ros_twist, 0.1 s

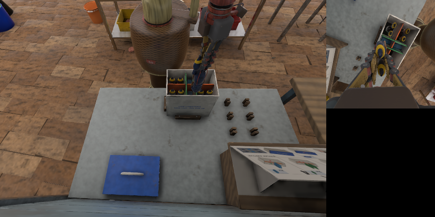R 387 322 408, 0 -1 -100, -75 -67 0, 17. Base. Camera 838 325 821, -44 -18 -88, -32 95 -4

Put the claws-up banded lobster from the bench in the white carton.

twist: {linear: {x: -0.241, y: 0.056, z: 0.004}, angular: {x: 0.02, y: -0.02, z: -0.82}}
gripper: {position: 0.009}
cmd_vel: {linear: {x: 0.000, y: 0.000}, angular: {z: 0.00}}
